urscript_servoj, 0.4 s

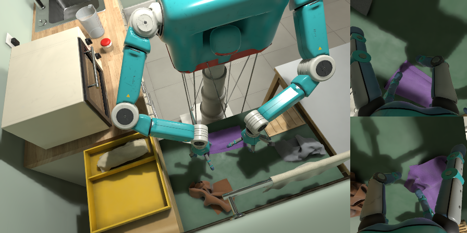R joints 48 41 -83 96 56 -67 -34, 364 -193 798, 0 0 -100, -26 97 0, 44, tips 0 -29 123, 94 0 110, 0 29 123, -96 0 109. L joints 50 13 -79 75 48 -73 -112, 389 33 790, 7 0 -100, 99 -13 7, 44, tips 0 29 123, 96 0 108, 0 -29 123, -96 0 109. Torso joints 574. Base. Camera 670 -264 1773, -48 0 -88, 25 96 -14
servoj([0.8387, 0.7094, -1.4572, 1.6793, 0.9818, -1.1689, -0.5881]) # right
rq_move(166) # right
set_thumb([0.000, -0.029, 0.123]) # right
set_index([0.094, 0.000, 0.110]) # right
set_middle([0.000, 0.029, 0.123]) # right
set_ring([-0.096, 0.000, 0.109]) # right
servoj([0.8724, 0.2281, -1.3775, 1.3072, 0.8454, -1.2816, -1.9569]) # left
rq_move(166) # left
set_thumb([0.000, 0.029, 0.123]) # left
set_index([0.096, 0.000, 0.108]) # left
set_middle([0.000, -0.029, 0.123]) # left
set_ring([-0.096, 0.000, 0.109]) # left
set_torso([0.574])
set_base([0.000, 0.000, 0.0000])

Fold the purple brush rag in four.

servoj([0.8928, 0.7928, -1.4160, 1.8375, 1.0373, -1.2570, -0.5441]) # right
rq_move(165) # right
set_index([0.097, 0.000, 0.109]) # right
servoj([0.9172, 0.3602, -1.3305, 1.5431, 0.8975, -1.4007, -1.9026]) # left
set_thumb([0.000, 0.029, 0.124]) # left
set_ring([-0.096, 0.000, 0.108]) # left
set_base([0.000, 0.000, 0.0001])
